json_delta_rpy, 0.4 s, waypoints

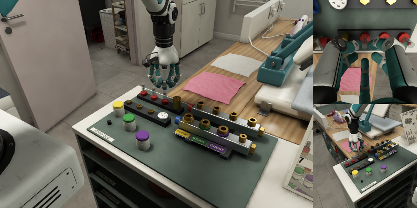R 692 71 115, 0 0 -100, 86 50 0, 28, tips 0 -22 147, 21 -7 146, 13 18 147, -13 18 147, -21 -7 147. Base. Camera 40 -318 538, 69 46 -56, 53 -85 -3

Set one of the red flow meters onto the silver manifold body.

{"arm": {"position": {"x": 0.7, "y": 0.2, "z": -30.7}, "rotation": {"roll": 0.0, "pitch": 0.0, "yaw": 0.1}, "thumb": {"thumb_x": 0.0, "thumb_y": 1.1, "thumb_z": 0.0}, "index": {"index_x": 0.3, "index_y": -0.1, "index_z": 0.1}, "middle": {"middle_x": -0.4, "middle_y": -0.4, "middle_z": 0.1}, "ring": {"ring_x": 0.4, "ring_y": -0.4, "ring_z": 0.1}, "little": {"little_x": 1.1, "little_y": 0.5, "little_z": 0.0}}, "base": {"forward": -0.1, "left": -0.1, "turn_left": 0.0}}
